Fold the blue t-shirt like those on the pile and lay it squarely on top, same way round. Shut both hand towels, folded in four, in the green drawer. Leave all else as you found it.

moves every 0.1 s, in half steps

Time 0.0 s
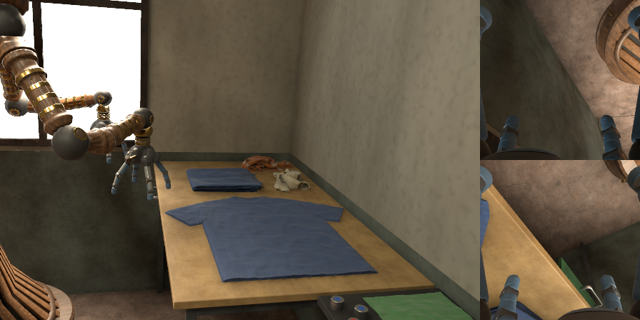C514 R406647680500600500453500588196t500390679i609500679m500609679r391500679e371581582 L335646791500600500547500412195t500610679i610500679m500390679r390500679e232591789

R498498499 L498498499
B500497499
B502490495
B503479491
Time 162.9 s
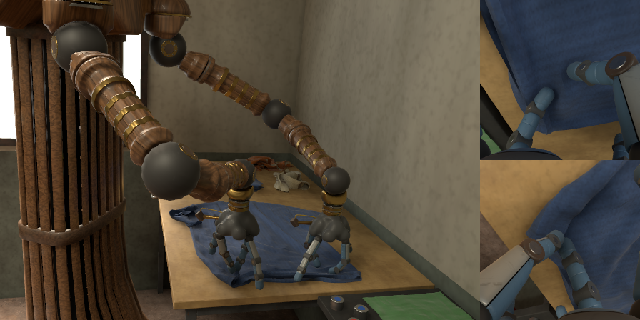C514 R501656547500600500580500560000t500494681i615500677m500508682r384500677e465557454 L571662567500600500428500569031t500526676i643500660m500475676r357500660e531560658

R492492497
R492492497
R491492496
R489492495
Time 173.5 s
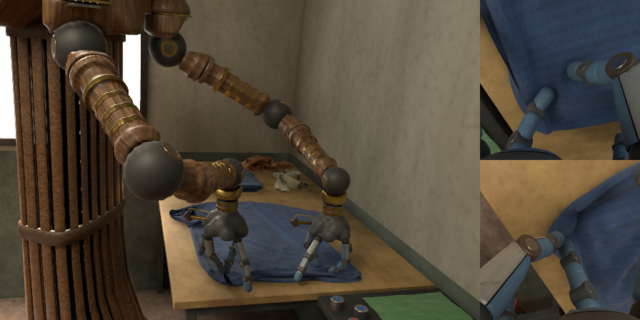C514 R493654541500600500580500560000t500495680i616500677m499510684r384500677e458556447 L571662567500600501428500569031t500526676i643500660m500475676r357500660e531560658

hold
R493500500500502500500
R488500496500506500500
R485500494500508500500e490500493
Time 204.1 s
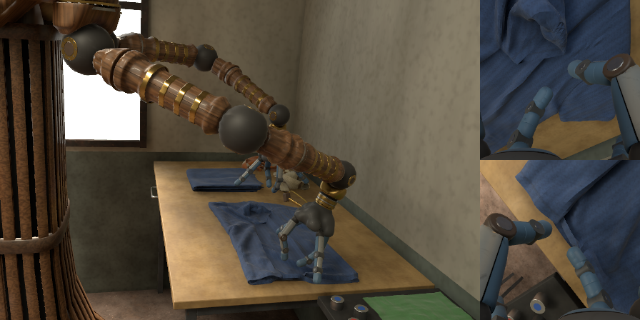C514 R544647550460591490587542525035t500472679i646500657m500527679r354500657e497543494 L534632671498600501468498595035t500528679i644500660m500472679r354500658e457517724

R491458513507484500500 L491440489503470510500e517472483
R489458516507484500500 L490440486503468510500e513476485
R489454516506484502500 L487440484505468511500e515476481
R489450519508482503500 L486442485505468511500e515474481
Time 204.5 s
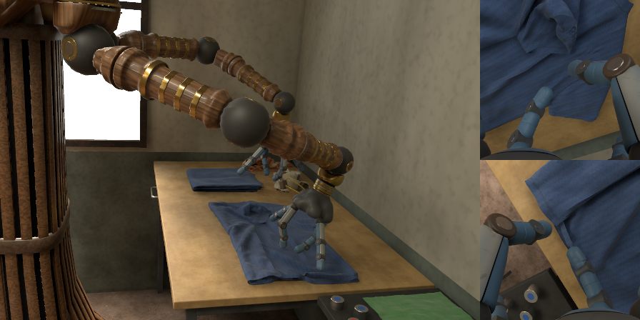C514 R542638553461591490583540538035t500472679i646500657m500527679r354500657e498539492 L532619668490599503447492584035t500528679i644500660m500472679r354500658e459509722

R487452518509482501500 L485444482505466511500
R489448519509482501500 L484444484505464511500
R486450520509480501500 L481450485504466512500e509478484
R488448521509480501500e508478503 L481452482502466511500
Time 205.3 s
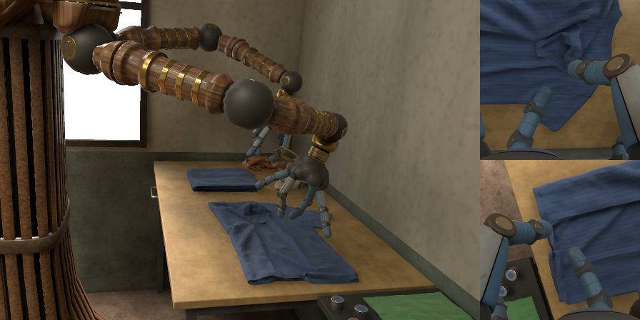C514 R538616562463592491567534566035t500472679i646500657m500527679r354500657e499528489 L524598660474597500414477546035t500528679i644500660m500472679r354500658e462496718

R487450518508482503500 L475472483503468510500
R487452518506484502500 L476478486503470510500
R489454519507484500500 L475482483503472510500
R489456516507484500500 L475486483503474510500
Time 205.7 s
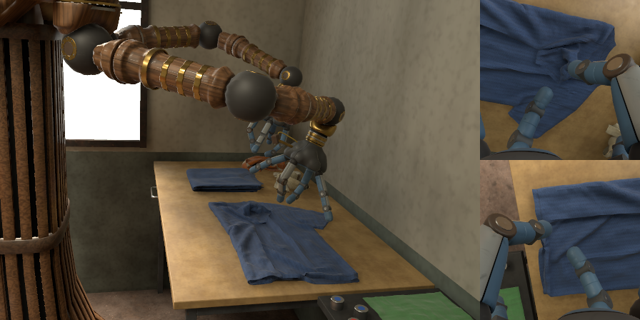C514 R536606566463593491557530576035t500472679i646500657m500527679r354500657e500524489 L519593656468595496408470524035t500528679i644500660m500472679r354500658e461494718

R490458515506484502500e506484509 L475490483501474508500
R490462515506486502500e508484513 L474492484503476507500
R492466514506488502500e508484513 L478494487503480507500
R494480508504492501500 L486498492501488506500
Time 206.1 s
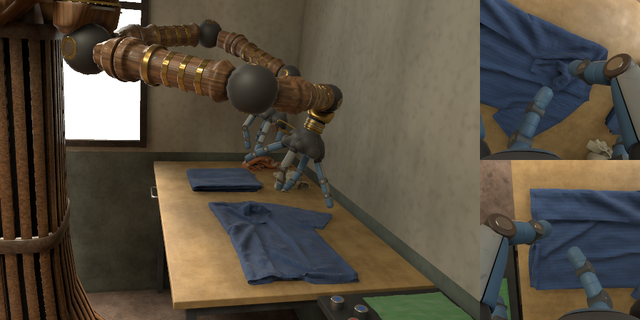C514 R534598569464593491549527583035t500472679i646500657m500527679r354500657e501520489 L515592653465593493407465508035t500528679i644500660m500472679r354500658e461493719

R495492504 L494500498
R497498500
hold
hold
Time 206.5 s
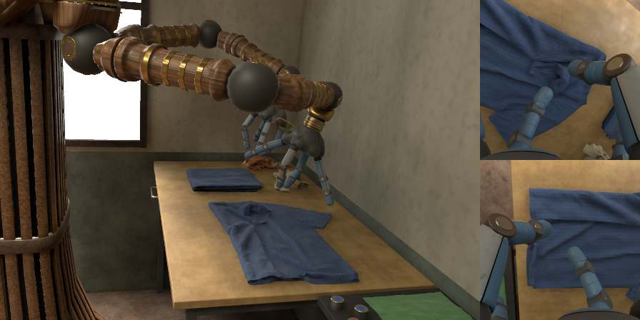C514 R534597569464593492547526584035t500472679i646500657m500527679r354500657e501519489 L514592652463593492407463504035t500528679i644500660m500472679r354500658e461494719

B504500500
B511500500
B518500500
B525500500
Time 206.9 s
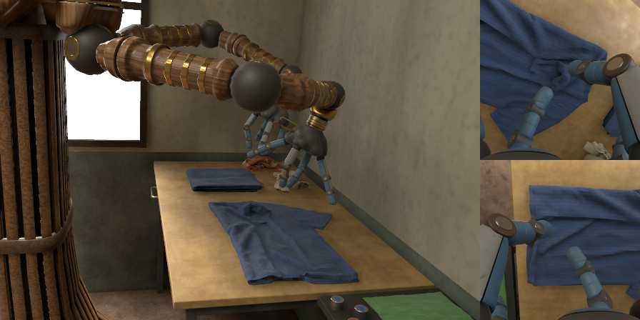C514 R537596570464593492547526584035t500472679i646500657m500527679r354500657e505520490 L518591653463593492407464504035t500528679i644500660m500472679r354500658e465494720

B530500500
B534500500
B536500500
B537500500
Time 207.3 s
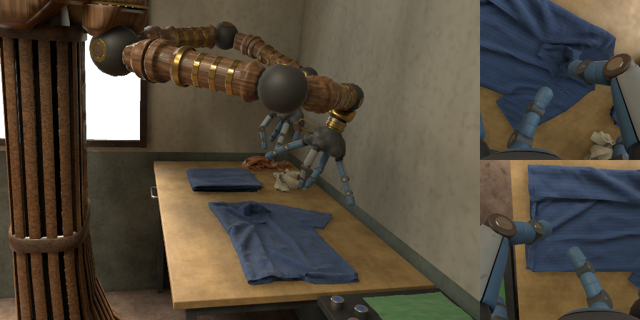C514 R552597574463593492547526584035t500472679i646500657m500527679r354500657e519520494 L533592656463593492407463504035t500528679i644500660m500472679r354500658e479494723

B536500500
B533500501
B529500501
B524499500
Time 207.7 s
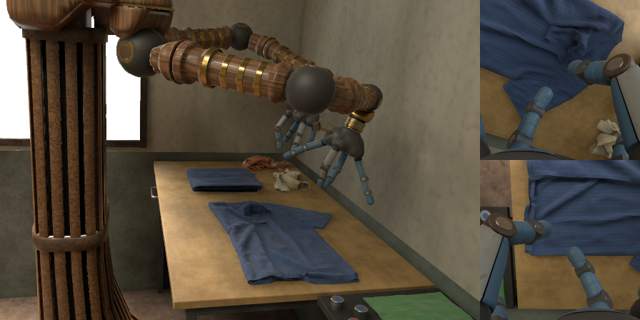C514 R567597577463593491547526584035t500472679i646500657m500527679r354500657e533519497 L547592660463593491407463504035t500528679i644500660m500472679r354500658e493494727

B518499500
B511500500
hold
hold
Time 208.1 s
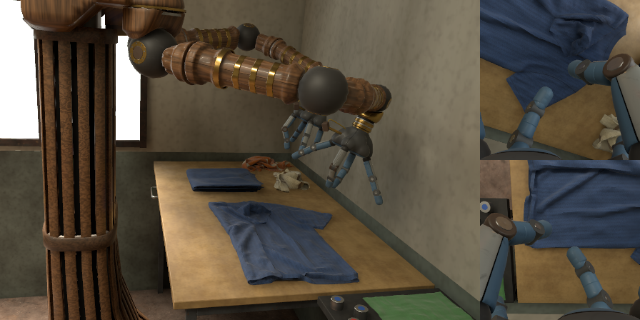C514 R572597578463593492547526584035t500472679i646500657m500527679r354500657e538519498 L552592661463593492407463504035t500528679i644500660m500472679r354500658e498494728

hold
hold
hold
R508518496498508496500m500499500 L516518509501498496500t500498500i502500498m500502500
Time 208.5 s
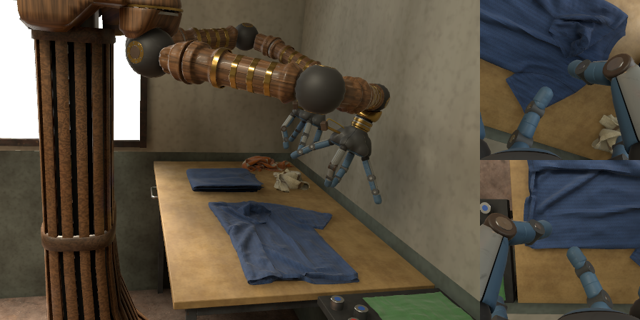C514 R571597578464593492547526584035t500472679i646500657m500527679r354500657e538520498 L551592661463593492407463504035t500528679i644500660m500472679r354500658e498494728

R514534488499518492500i500500501 L530534516503494492500t500498499m500503499
R514542483498522489500t500504498i499500501m500494497r502500502 L538542519504492491500t500495498i500500499m500507497r502500502
R515544481499524487500t500502500i500500501m500498500r501500500 L539546520504492488500t500499499i503500497m500502499r501500500e511522488
R517548483499526484500t500501500m500498499 L541550521505492486500t500497499i502500498m500504498r501500501e511528488
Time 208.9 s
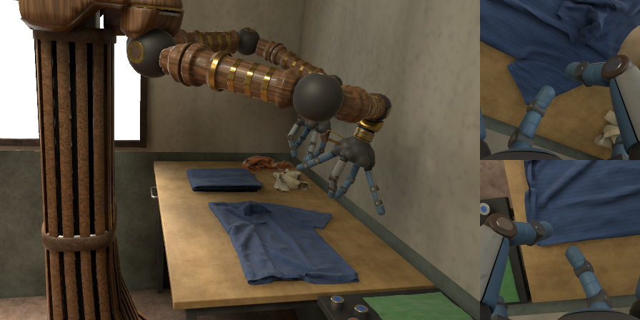C514 R575605576468595494559524577031t500474678i646500658m500524678r354500658e536524494 L559599664468595492405468499028t500524678i641500662m500477678r355500658e500498727

R518552481499528484500t500502499i500500499m500496498r501500501 L544552524506490485500t500495498i500500499m500507497r504500503e511532488
R521554480498528486500t500501501i503500497m500500501r497500497 L549556524506490485500t500493497i495500504m500509496r506500505e514536483
R524556480498528486500t500501500i502500498m500499500 L552556527506490485500i493500505r509500507e513534482
R521558480497528483500t500502499i502500498m500496499r499500499e490526490 L552558527506490485500t500504502i509500492m500494503r495500495e514538480
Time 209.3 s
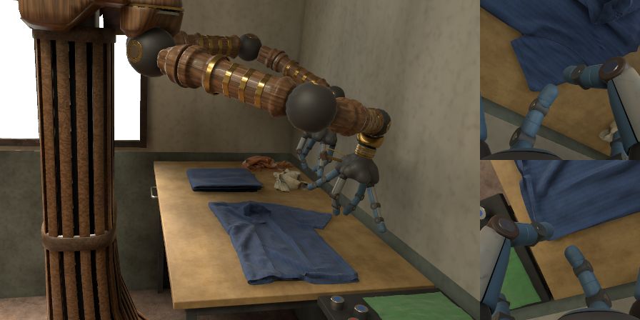C514 R581618571479598499578518560028t500476678i642500661m500523678r358500661e532529490 L571613670479598494403479491014t500518675i634500668m500485674r362500664e502505724

R521556480497530483500t500501501i504500496m500501501r496500497e486526488 L550558526504490483500t500503502i510500491m500497502r495500496e511540481
R521552480499528484500t500502499i504500497m500498499r496500497e489528495 L549554524504492483500t500505503i514500489m500494504r491500492
R518554481499528484500t500504499i502500499m500495498r499500499e490534498 L546554525506492485500t500499500i507500494m500502500r499500499
R517550483498526486500t500499500i505500496m500502501r498500498e490528498 L546552522506490485500t500502501m500496502r498500498
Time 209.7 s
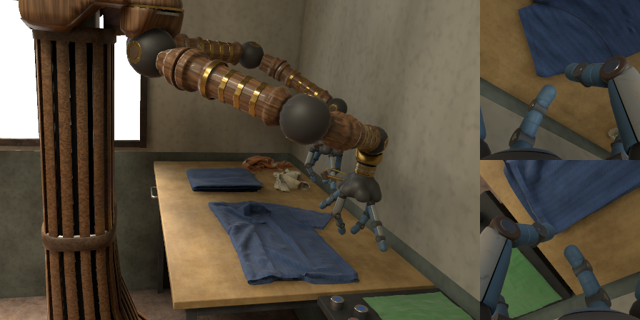C514 R587631566490599501591509541023t500478677i643500660m500520677r356500659e529535487 L583626676489599497402489483023t500522678i641500662m500480677r357500661e504512720

R517548483498524486500r498500498e493530503 L544548521505490486500i505500496r495500496
R518544485498522486500t500497502e493526503 L539544520505492486500t500502501r495500496
R514538488498520489500r496500496 L532538517504494488500r496500496
R506520495 L518520510r499500499
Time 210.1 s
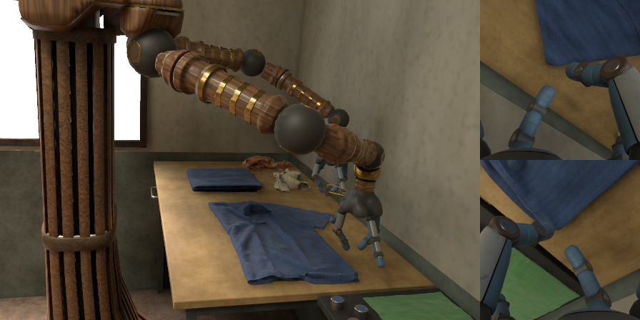C514 R591642563498600500597502525028t500476679i646500658m500523679r357500660e527540486 L593636680498600499403498477027t500524679i645500658m500477678r355500658e506519716

R498504499500502497500
R496496502500500497500r496500496 Lr497500497
Rr497500497
L497498500501500498500
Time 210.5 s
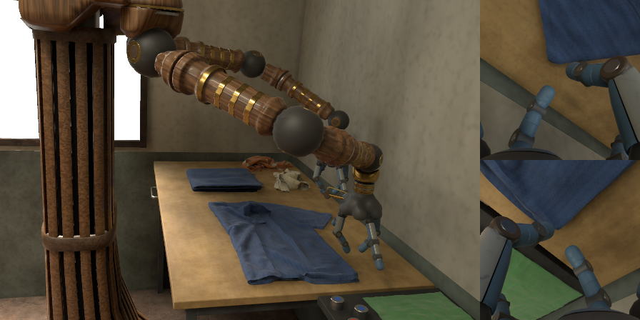C514 R591642563500600500597500523028t500476679i646500658m500523679r357500661e526541486 L593637680499600500403499477028t500524679i646500658m500477679r356500659e506520716

hold
Rr497500497
hold
L496498502
R496496502r497500497
L496498502
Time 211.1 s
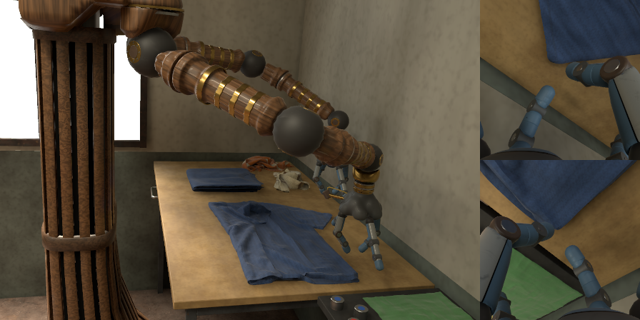C514 R591642563500600500597500524028t500476679i646500658m500523679r360500663e526541486 L593637680500600500403500477028t500524679i646500658m500477679r356500660e506520716

Rr497500497 L496498502
Rr497500497
Rr497500497
Rr497500497
R496500502 L497502500
R496506502r495500496 L497510500
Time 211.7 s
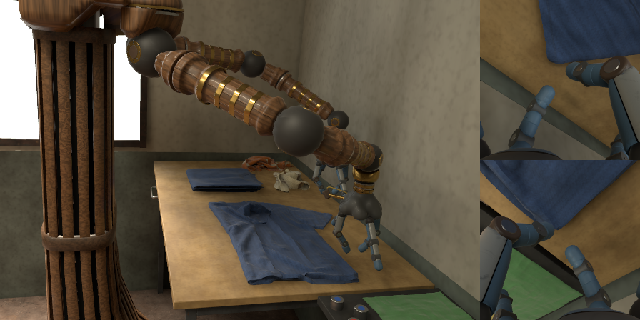C514 R591642563500600500597500524028t500476679i646500658m500523679r363500665e526541486 L593637680500600500403500477028t500524679i646500658m500477679r356500660e506520716

R497516500r494500495 L499520502
R497524500 L498530503
R494530501r495500496 L499538504
R494534501r495500496 L500544503
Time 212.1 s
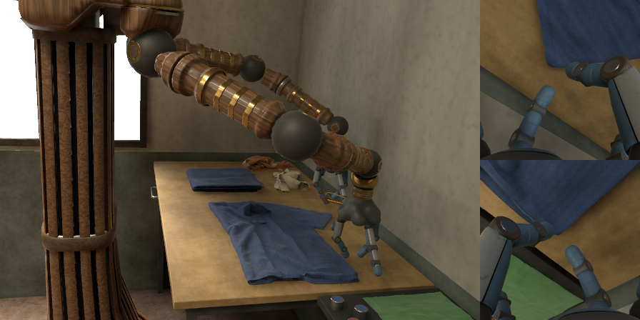C514 R591648563500600500597500524028t500476679i646500658m500523679r360500663e526544487 L594644681499600500403499477028t500524679i646500658m500477679r356500660e506525714

R496536499r495500496e501520516 L500548500e506542470
R494538501r497500497e503518517 L500548500e505540469
R494536501 L500544503500498497500e505542472
R496532499r498500498 L500542503e503540471
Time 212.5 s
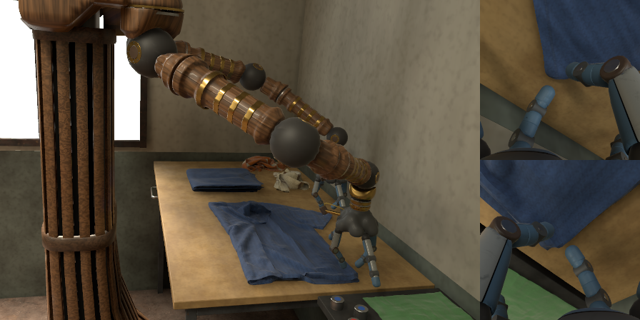C514 R590656563500600500597500524028t500476679i646500658m500523679r355500659e526548489 L594655681499600500403499476028t500524679i646500658m500477679r356500660e507533709

R496524499 L500534503
R496516499 L499524502
R496510502 L496512502
R496502502
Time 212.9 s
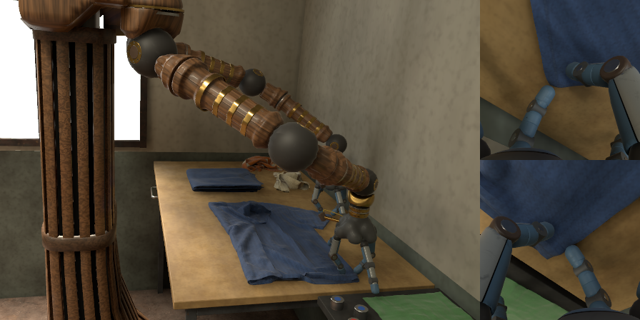C514 R590661562500600500597500524028t500476679i646500658m500523679r354500658e525551490 L595661681500600500403500476028t500524679i646500658m500477679r356500660e507537707

hold
hold
L497498500
hold
R497500500 L497500500
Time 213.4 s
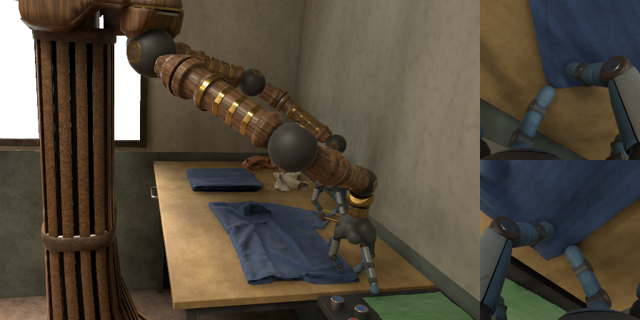C514 R590661562500600500597500524028t500476679i646500658m500523679r354500658e525551490 L595661681500600500403500476028t500524679i646500658m500477679r356500660e507538707

hold
R497500500 L497500500
L497500500
R499500502
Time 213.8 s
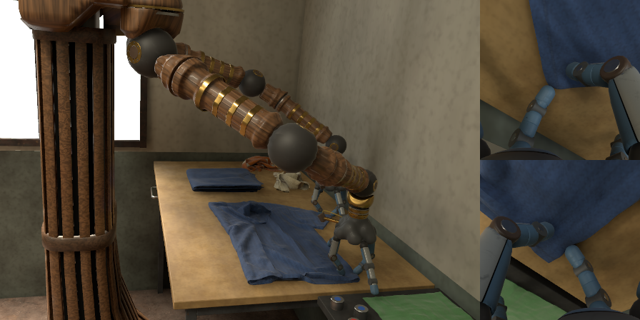C514 R590661562500600500597500524028t500476679i646500658m500523679r354500658e525551490 L595662681500600500403500476028t500524679i646500658m500477679r356500660e507538706

L497500500
hold
R497500500
L497500500
L497502500
Lt500500501
hold
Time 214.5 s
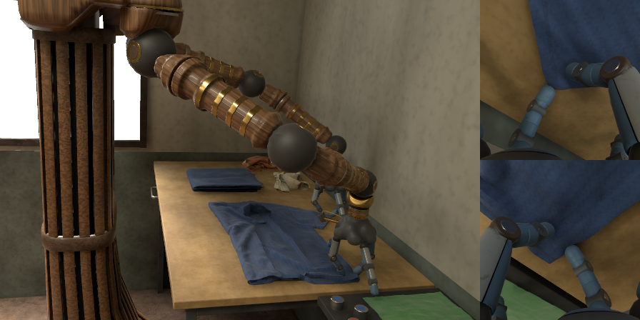C514 R590662562500600500597500524028t500476679i646500658m500523679r354500658e525551490 L595662681500600500403500476027t500523678i646500658m500477679r356500660e507539706

hold
Lt500501501
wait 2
Rt500505500m500495500 L496502502t500495500m500504500r498500498
R494500501 L494500501
R493500500t500505500 L493500500t500495500m500505500
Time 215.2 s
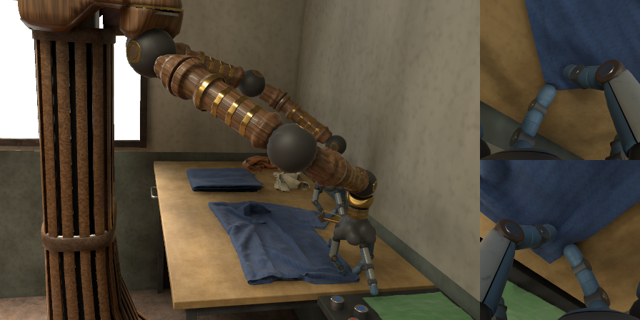C514 R589662562500600500597500524019t500481679i646500658m500520679r354500658e525551490 L594662681500600500403500476019t500518679i646500658m500479679r357500661e507538706

R493500500t500505500m500495500 L493502500t500495500m500505500
R493500500t500505500m500495500 L493502500t500496500m500505500
R493500500t500505500m500495500 L492500501t500496500m500505500
R493500500t500505500m500494500 L492502501t500496501m500505500
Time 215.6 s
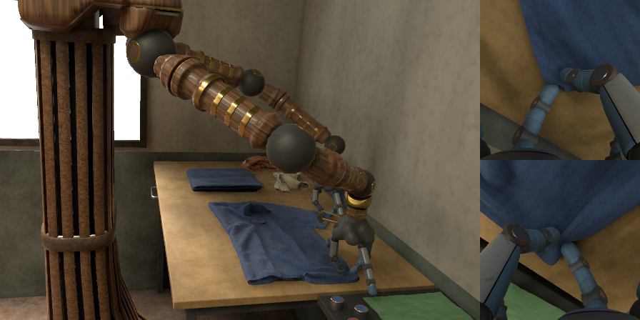C514 R588662562500600500597500523009t500487679i646500658m500515679r354500658e524551489 L593662681500600500403500476008t500512678i646500658m500484679r357500661e507538707

Rt500504500m500494499 L492502501t500496501m500505500
R493502500t500505500m500494499 L492502501t500496501m500506500
R493502500t500505500m500493499 L492502501t500495500m500506499
R493502500t500505500 Lm500506499
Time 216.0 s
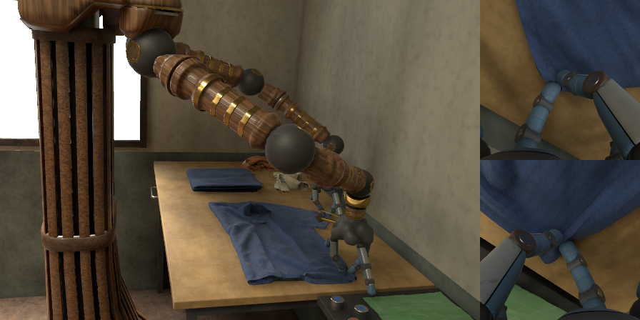C514 R588661562500600500597500523002t500491680i646500658m500512681r354500658e524551489 L592662680500600500403500476000t500507679i646500658m500488680r357500661e506537709

Rt500506500m500493500 L496504502t500501500m500508501
Rt500505497i499500501m500491495r501500501 Lt500495497i499500501m500509495
Rt500510494i496500504m500484491r506500505 Lt500489495i495500504m500514492r501500500
Rt500514492i493500506m500478489r507500506 Lt500485493i493500506m499517488r505500504
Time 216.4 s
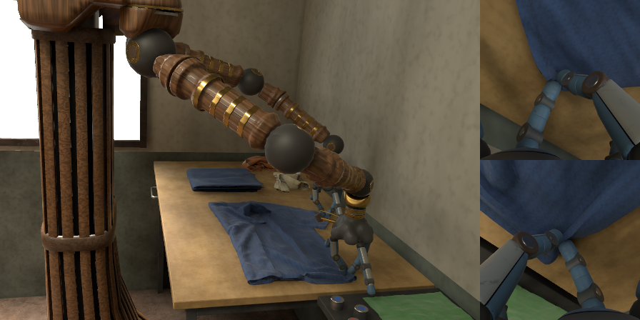C514 R587661562500600500597500523000t500491680i644500659m500511681r357500660e523551488 L592661680500600500403500476000t500507680i643500660m501489681r360500663e506537709

Ri491500507r508500506 L494504501i492500506r508500506
R494504501i490500508r508500506 Li492500506r506500505
R494504501i493500505r508500506 Lt500488493i492500506r504500503
Ri496500502r508500505 Li492500505r502500501
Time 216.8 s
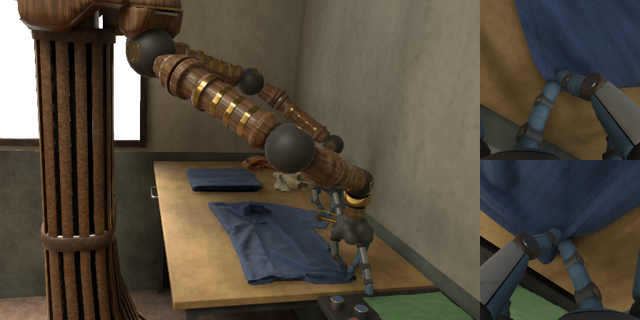C514 R588661562501600500597499523000t500490682i631500670m500510682r366500667e524551488 L592661680500600500403500476000t500507680i634500667m501488682r369500670e506537709

Ri498500501r508500505 L497504500i492500505
Ri496500502r508500505 Li492500505
Ri493500504r508500505 Li492500505r504500502
Rr509500505 Li491500505r505500503
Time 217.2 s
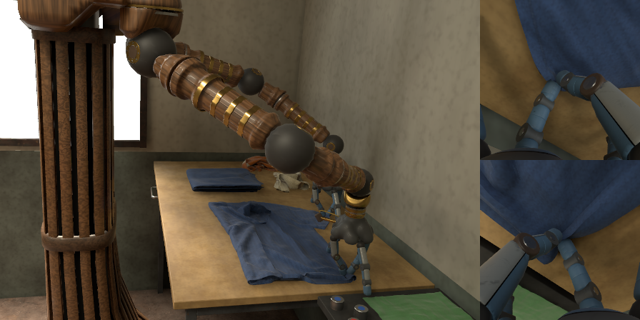C514 R587661562500600500597500523000t500490682i625500673m500510682r376500673e523551488 L592661680500600500403500476000t500507680i624500673m501488682r372500672e506537709

Ri494500503r508500504 Li492500504r506500503
Ri495500502 Lr505500503
Ri496500502r505500502 Li495500502r504500502
Ri495500502 Lr504500502
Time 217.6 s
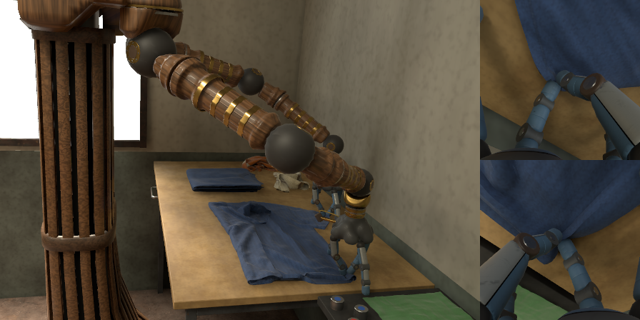C514 R587661562500600500597500523000t500490682i620500675m500510682r383500676e523551488 L592661680500600500403500476000t500507680i617500676m501488682r378500675e506537709

R494502501500500500500i496500502 L496496502
R494498501501502498500 L494482501500500497500r503500501
R494492501501504498500 L493468500501500496500r503500501
R493488500501504498500i499500500 L493462500
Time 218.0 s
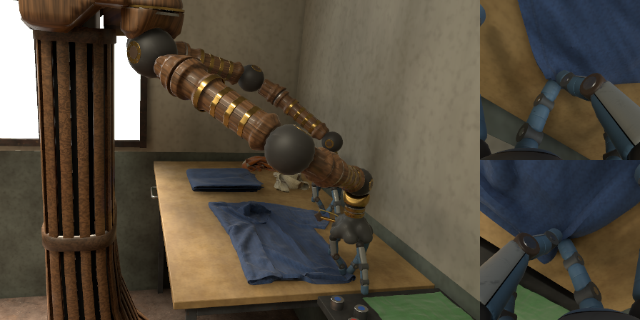C514 R587660562501600501598499522000t500490682i616500677m500510682r384500677e523551487 L592657680502600500403502476000t500507680i616500677m501488682r382500676e505534712

R494486498502502497500 L490464500500500497500r503500501
R496486499502502497500 L487464498501500496500e501472513
R494486501501504496500 L486464500
R494488501501504496500 L484466499500500497500
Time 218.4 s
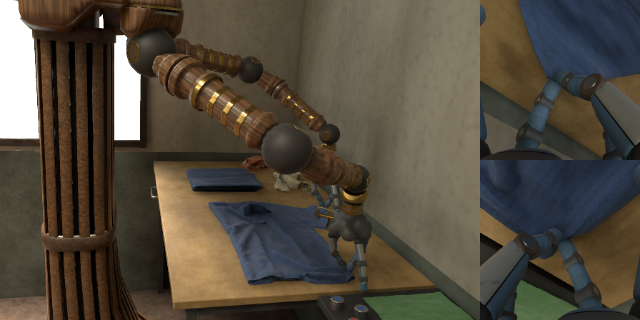C514 R586658562504600502598495519000t500491681i615500677m500510682r384500677e521551484 L589650680505600501403505476000t500507680i616500677m501488682r385500677e504526717

R493488500501504498500 L482468497501500496500
R493486500501504498500 L480466498
R490486500502502497500 L476468496500500497500
R491488499502502497500 L476468496500500497500
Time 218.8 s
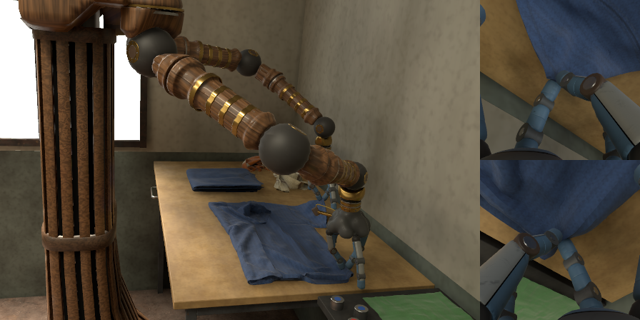C514 R585655561506600503598493517000t500491681i615500677m500510682r384500677e519550482 L585643679508600501403508476000t500507680i616500677m501488682r385500677e502519723

R491490499501504496500 L475470494501500496500e498472510
R490490500 L475470494
R488488499501504498500 L471472497501502498500
R488488499502504497500 L469472495500500497500
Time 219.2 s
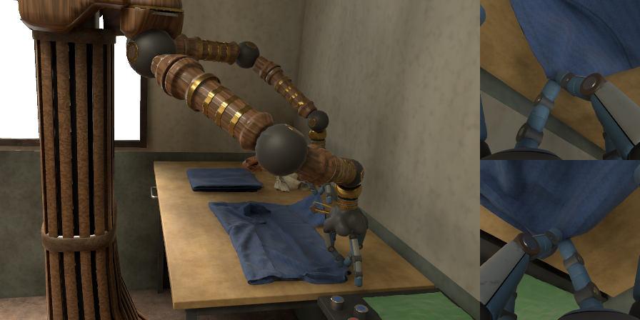C514 R584653561508600504599491514000t500491681i615500677m500510682r384500677e518550479 L580637678511599502403511477000t500507680i616500677m501488682r385500677e500512727

R488490499e496496495 L467474494501500496500
R487490498502502497500e498494496 L466474493
R490490498502504497500e495498494 L465476495500500497500
R488492499 L463478494500500497500
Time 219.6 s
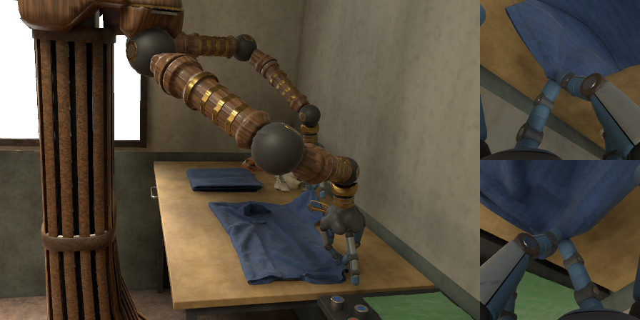C514 R582651560511599505599489512000t500491681i615500677m500510682r384500677e515549476 L573631676514599503404514477000t500507680i616500677m501488682r385500677e497505731

R487492498500502497500 L463480494502500497500
R487492498501504496500 L462480491501500496500e493476507
R487492498502504497500 L460482491500500497500
R487492498502504497500 L459482493501500498500
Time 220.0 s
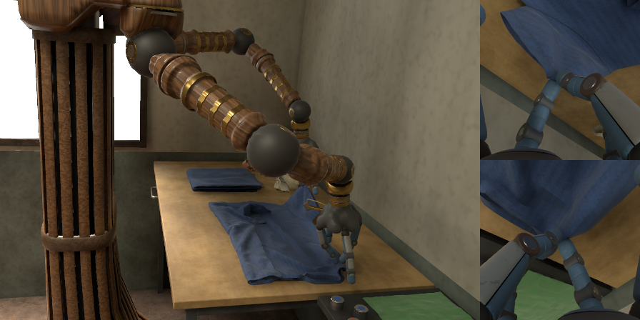C514 R579650560513599505599486509000t500491681i615500677m500510682r384500677e513549474 L565627674516599504404517477000t500507680i616500677m501488682r385500677e494499734

R487492498 L459484493501500498500
R486494500500502497500 L460486491501500496500
R486496500501504496500 L459488493e494488505
R484496499502504497500 L457490492500500497500e494488505
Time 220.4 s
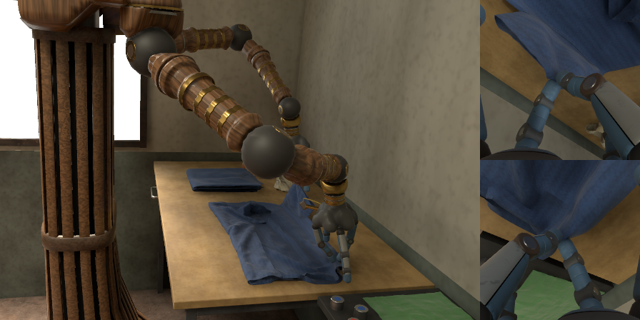C514 R577649560516599506598484507000t500491681i615500677m500510682r384500677e510550472 L558625672519598504405519477000t500507680i616500677m501488682r385500677e491495736

R485496497502504497500 L457492492501500496500e493492507
R485496497 L455494491e493496507
R487496498501502498500 L466494493e495496504
L484496499500500500500
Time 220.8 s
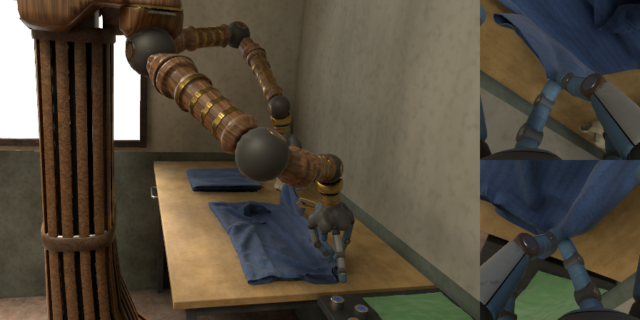C514 R574649559518598507598482504000t500491681i615500677m500510682r384500677e508551469 L549623670521598505405521477000t500507680i616500677m501488682r385500677e489493738

L494500501
hold
hold
hold
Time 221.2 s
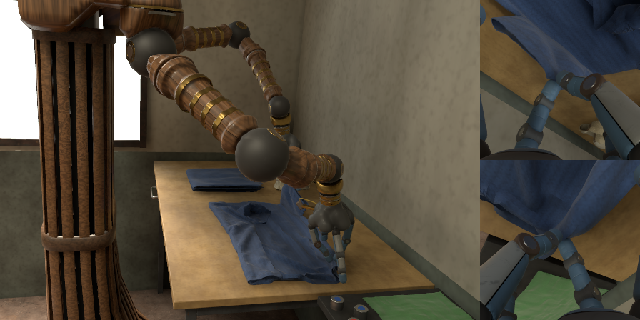C514 R574649559518598507598482504000t500491681i615500677m500510682r384500677e507551469 L549623670521598505405521477000t500507680i616500677m501488682r385500677e489493738

hold
hold
hold
hold
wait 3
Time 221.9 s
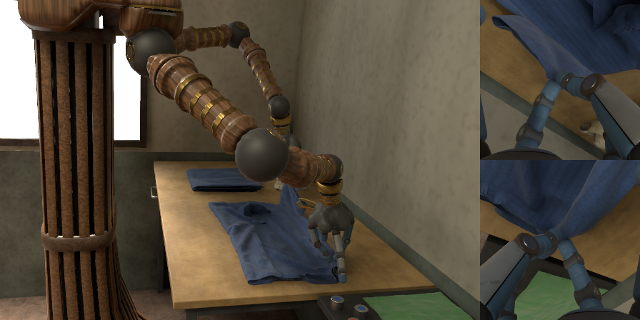C514 R574649559518598507598482504000t500491681i615500677m500510682r384500677e507551469 L549623670521598505405521477000t500507680i616500677m501488682r385500677e489493738

R494496501500502497500 L482496497500500497500
R491492499499504494500 L466492493501500496500
R487494498 L457494492502500494500
R485496497501502496500 L457498492e497502505
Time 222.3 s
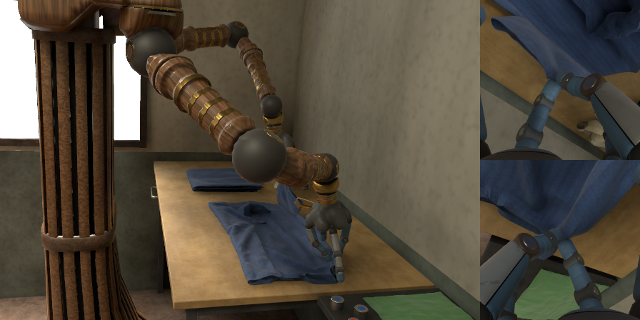C514 R573648558520598506598480503000t500491681i615500677m500510682r384500677e506551468 L544622669523597505406524477000t500506680i616500677m501488682r385500677e487493740

R485500497501504496500 L459504493501500498500e500506500
R487500498 L460504491502500497500e499510502
R487502498501502498500 L461506492501500496500e497512505
R487500498502504497500 L461506492e498514503
